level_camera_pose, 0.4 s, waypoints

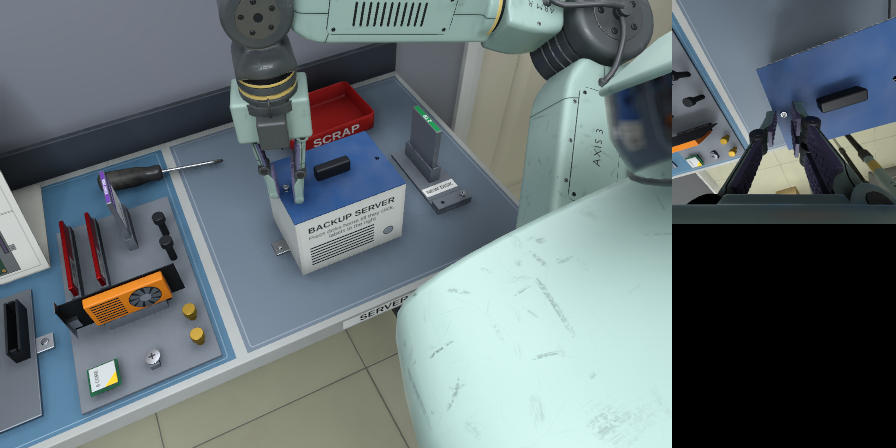R -86 478 472, 0 100 0, 99 0 10, 18. Camera 611, -3 77 64, 100 4 0
R478619368500600500599500510018

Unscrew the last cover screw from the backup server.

R477619368500600500562500422018
